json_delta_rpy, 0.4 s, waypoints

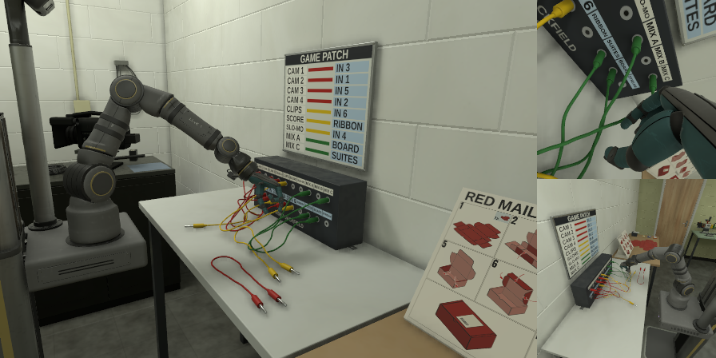R 512 -209 124, -3 -40 -92, 94 -32 11, 17, tips 13 19 104, 12 60 105, 6 37 62. Base. Camera -21 -1065 459, 50 83 -24, 86 -51 1

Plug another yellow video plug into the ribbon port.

{"arm": {"position": {"x": -39.0, "y": -110.6, "z": -81.5}, "rotation": {"roll": -15.0, "pitch": 10.9, "yaw": 25.0}, "grip": 0.22, "thumb": {"thumb_x": -0.1, "thumb_y": -0.5, "thumb_z": 0.2}, "index": {"index_x": -0.1, "index_y": 0.0, "index_z": 0.0}, "middle": {"middle_x": 0.0, "middle_y": 0.1, "middle_z": 0.2}}, "base": {"forward": 0.2, "left": 0.0, "turn_left": 0.0}}
